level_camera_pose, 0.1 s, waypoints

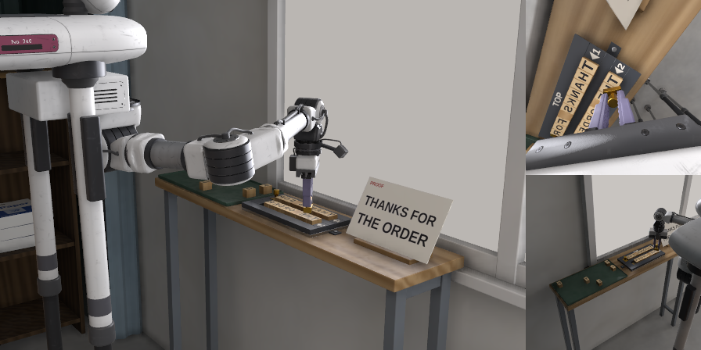R 111 487 1626, 0 100 0, -17 0 -99, 16. Base. Camera 564, 0 25 97, 100 0 0
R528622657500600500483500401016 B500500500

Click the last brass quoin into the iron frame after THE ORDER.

R514622677501600500447501416000
